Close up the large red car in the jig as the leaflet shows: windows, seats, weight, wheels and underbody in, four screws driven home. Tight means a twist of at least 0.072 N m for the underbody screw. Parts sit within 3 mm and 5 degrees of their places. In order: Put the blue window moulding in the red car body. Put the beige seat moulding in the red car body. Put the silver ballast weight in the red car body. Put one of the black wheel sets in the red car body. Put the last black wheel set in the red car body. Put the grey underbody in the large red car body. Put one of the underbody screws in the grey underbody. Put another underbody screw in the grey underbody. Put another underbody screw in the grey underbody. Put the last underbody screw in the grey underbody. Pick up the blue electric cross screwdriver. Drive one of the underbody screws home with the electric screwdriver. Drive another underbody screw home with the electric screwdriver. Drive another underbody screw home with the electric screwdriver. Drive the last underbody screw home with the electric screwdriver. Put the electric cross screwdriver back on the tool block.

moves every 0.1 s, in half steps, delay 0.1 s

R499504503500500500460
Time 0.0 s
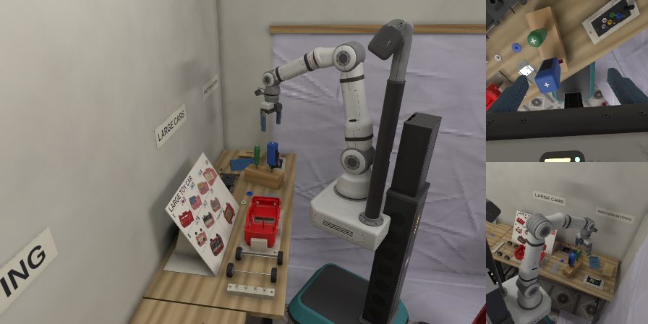C527 R529645631499600500564500576110e597555577

R487518514500508500460
R469538531500518500460
R449560548499528498500
R436572558500534500460
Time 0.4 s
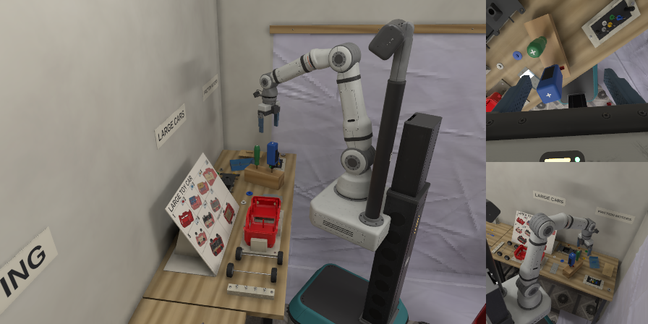C527 R525649635499600501571500571096e594556579

R432578560500538500460
R432580560500540500460
R431580562500540500460
R431580562500540500460
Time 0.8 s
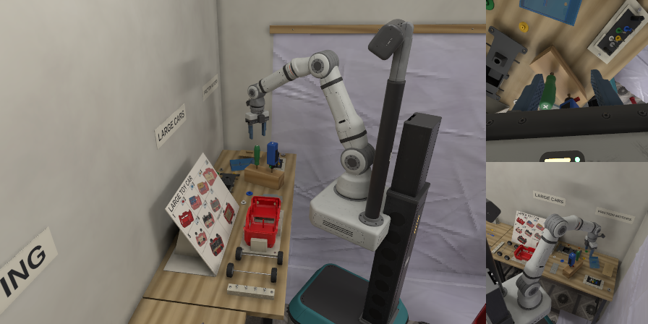C527 R511665646500600500587500549060e578565593

R431580562501540502467
R431580562501538502500
R438578554501532502500
R451576545500524500500
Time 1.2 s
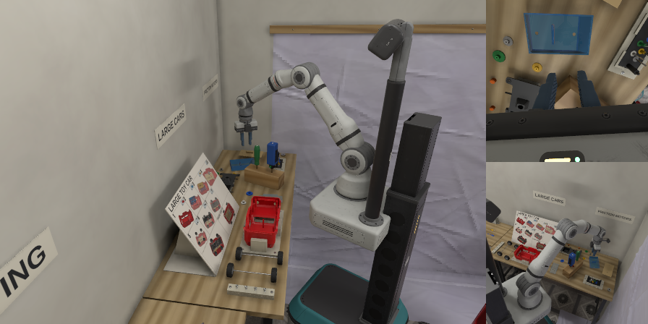C527 R497681659500600500597500524024e563578606

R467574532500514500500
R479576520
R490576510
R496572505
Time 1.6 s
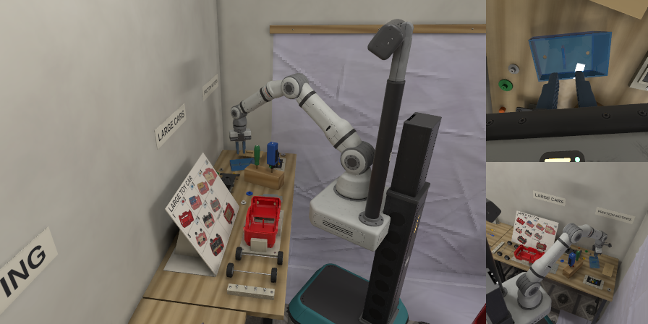C527 R491696664501600499599499515022e554591613

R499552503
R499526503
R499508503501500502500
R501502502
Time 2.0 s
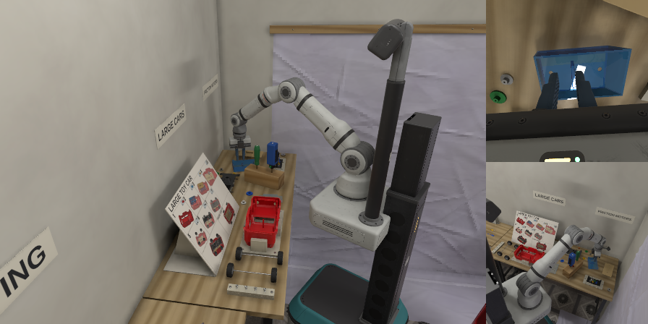C527 R491704664500600500599500515022e551596616

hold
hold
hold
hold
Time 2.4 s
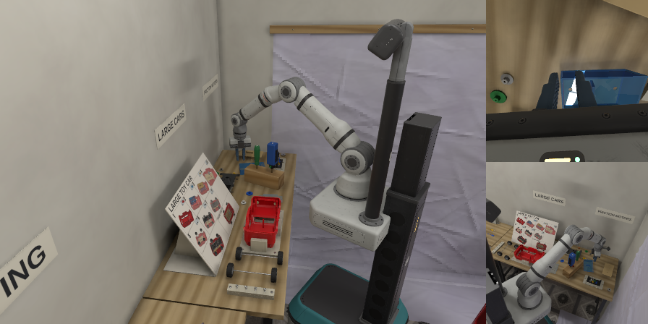C527 R491704664500600500599500515022e552596615

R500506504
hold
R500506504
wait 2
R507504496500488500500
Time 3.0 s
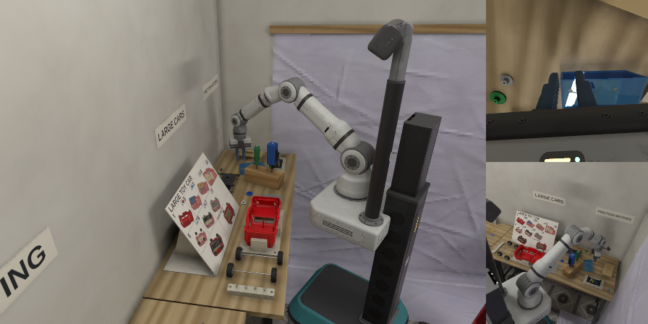C527 R491704664500600500599500515022e551596616

R513504491500476500500
R513502491500468500500
R506504494498464501500
R504504498497460499500
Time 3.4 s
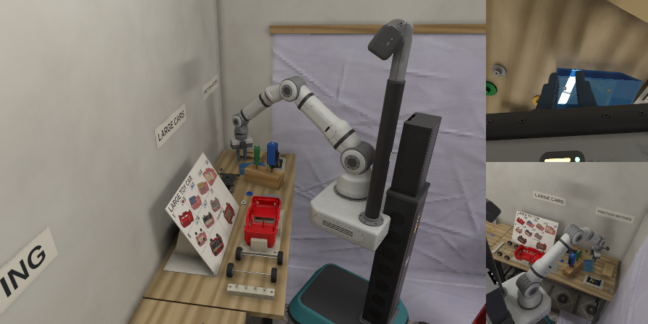C527 R493704663500600500596500529022e552594615

R504504498500460500500
R504502500500460500500
R504502498500460500500
R504504500500460500500
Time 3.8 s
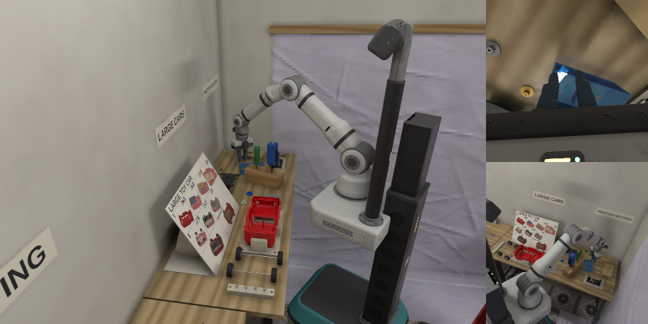C527 R493704662500600500584500554022e553593614

R504506498500460500500
R504504498498460501500
R504504498498460501500
R504504500500460500500
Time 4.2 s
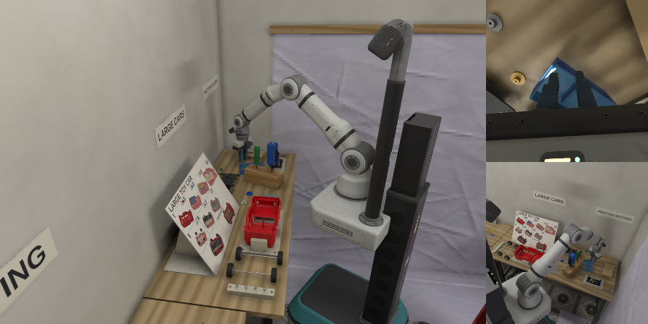C527 R494705661500600500565500576022e553593614

R504504500500460500500
R504502498499460498500
R505504497499460498500
R505504497500460500500
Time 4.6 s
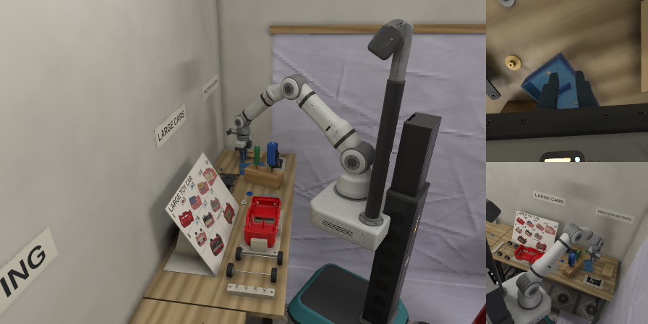C527 R495705660500600500537500593022e554592613

R504504498498460501500
R504502500498460501500
R504502500500460500500
R504502498500460500500
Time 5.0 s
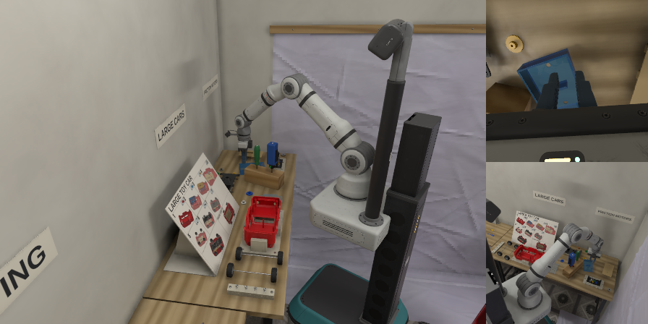C527 R496705659500600500512500599022e554591613

R504504498500460500500
R504506498500460500500
R504504498500460500500
R504502498498460501500
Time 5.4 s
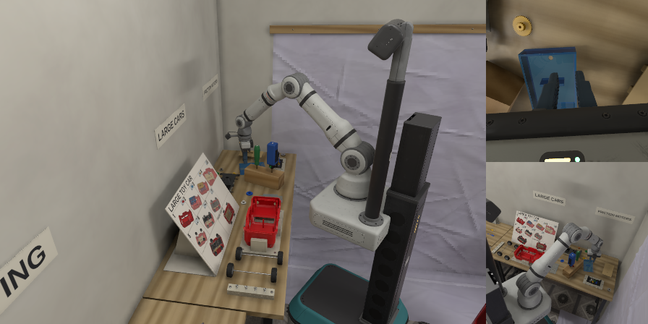C527 R497705659500600500480500598022e555590613

R504504500498460501500
R504504500500460500500
R504504498500460500500
R504504498500460500500
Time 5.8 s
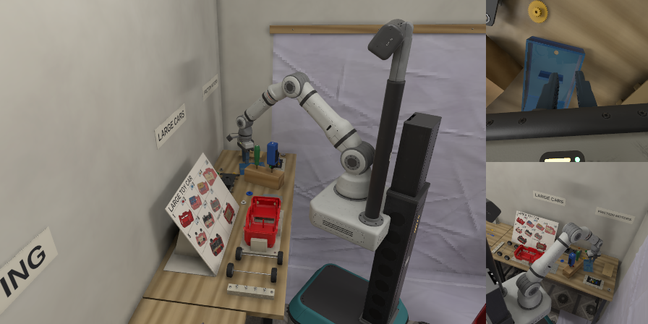C527 R498705658500600500456500590022e555590612

R504504500500462500500
R504502500500462500500
R504502498500460500500
R504504498498460501500
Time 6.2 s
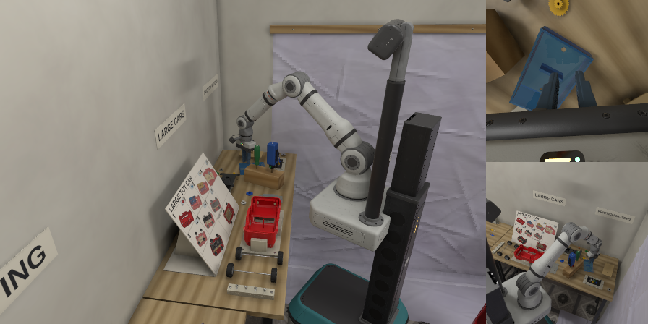C527 R499705657500600500430500572022e555589612

R504504498498460501500
R504504500500460500500
R504502498500460500500
R504504498500460500500
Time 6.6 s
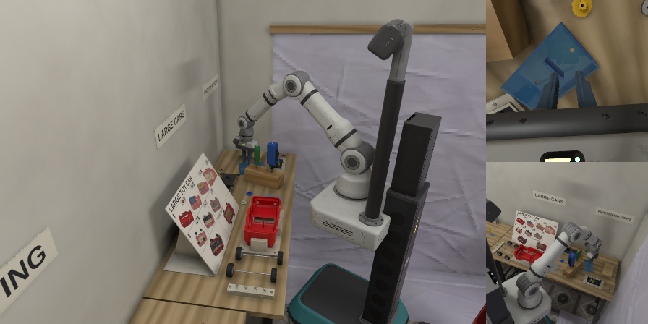C527 R499705656499600500414499552022e556588612

R504504498500460500500
R504504500500460500500
R504504498500460500500
R506504499498460501500
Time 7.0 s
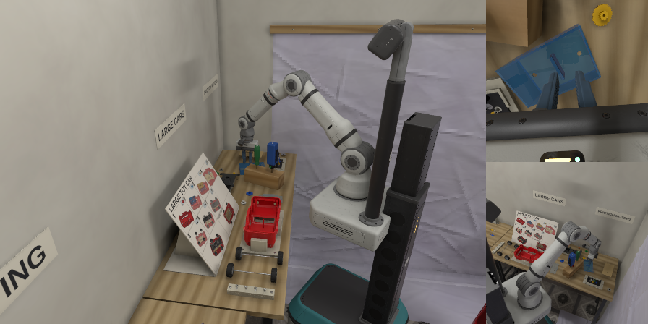C527 R500705656499600501403499525022e556588611

R505504497498462501500
R511504494500466500500
R512504489500472500500
R510502493500484500500
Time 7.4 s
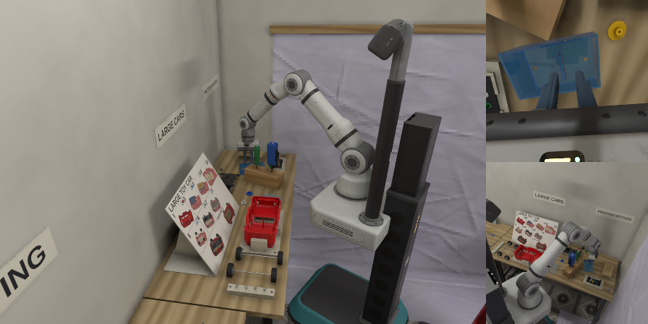C527 R502705654499600500400499498022e557587611

hold
hold
hold
R501524502
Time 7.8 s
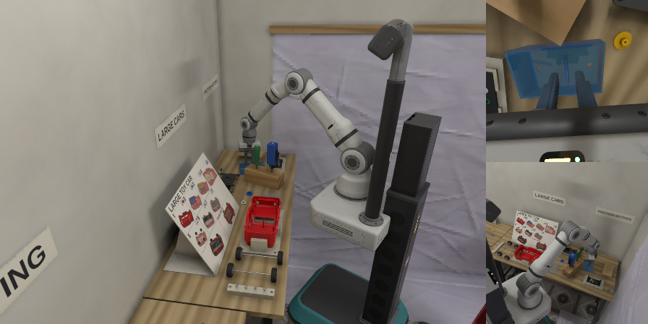C527 R503705653499600500400499491022e558585610

R501544502
R498548501
R498536501
R501520502
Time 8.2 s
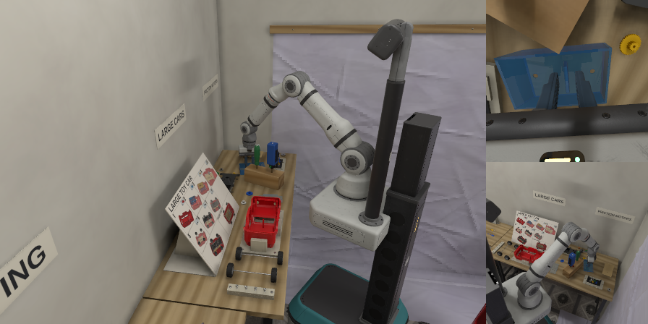C527 R503712653499600500400499491022e555589612

hold
hold
R499502503499500498492
hold
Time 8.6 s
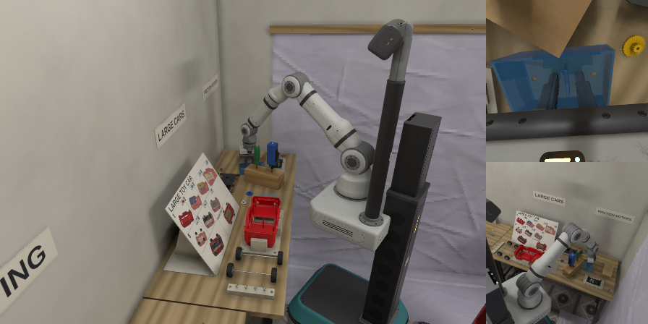C527 R503713653499600500400499491022e555590612

hold
hold
R499504503500500500494
hold
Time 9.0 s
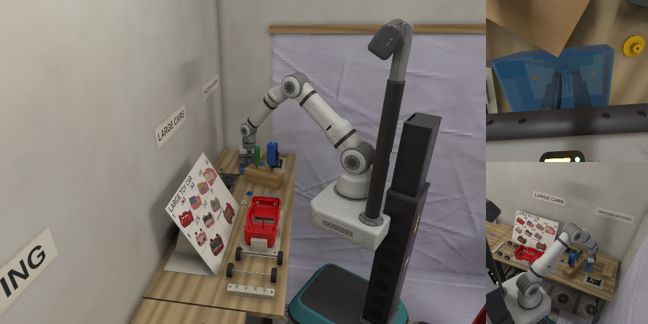C527 R503713653500600500400500491010e554590612

R501504502500500500497
hold
hold
hold
